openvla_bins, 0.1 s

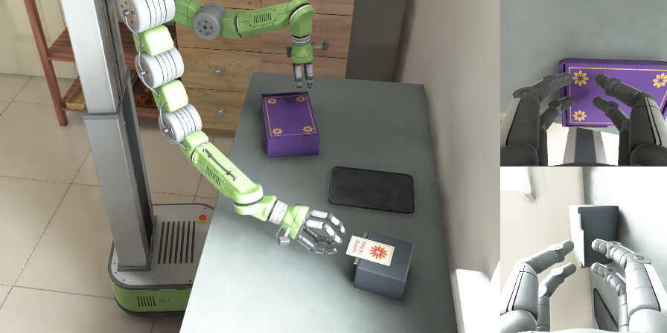R 222 190 1470, 90 42 -10, -23 67 71, 22, tips 18 -19 146, 18 19 146, -18 19 146, -18 -19 147. L 179 -289 1919, 10 75 66, 8 66 -75, 29, tips 18 22 147, 18 -23 147, -18 -22 147, -18 22 147. Base. Camera 1208, -1 -75 -66

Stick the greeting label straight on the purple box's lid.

130 129 128 128 128 128 37 128 130 127 128 126 128 128 126 128 128 130 127 128 128 128 128 128 128 58 128 128 128 128 128 128 128 128 128 128 128 128 128 128 128
